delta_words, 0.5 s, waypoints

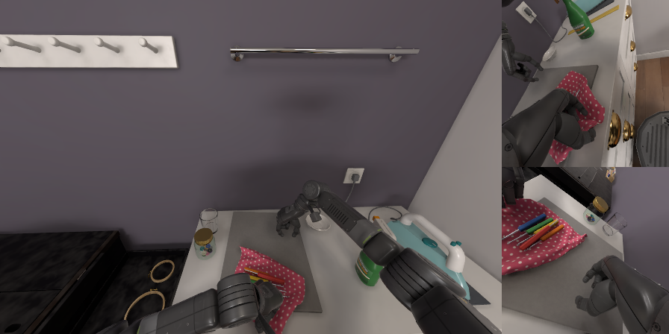R 147 538 478, 14 99 -2, -98 14 16, 17, tips 15 25 124, 15 69 125, 6 43 74, -10 40 66, -21 39 60. L 42 573 219, -8 99 -8, -71 -11 -69, 17, tips 15 -24 124, 15 -70 125, 6 -43 74, -10 -40 66, -21 -39 59. Base. Camera 821, 0 45 90, 100 0 0

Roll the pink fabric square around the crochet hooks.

R right 0 close 1t500500500i500500500m500500500r500501499l500500500 L up 24 away 1 tipaway 0 close 1t500500500i500500500m500500500r500500500l500500500 B500500500
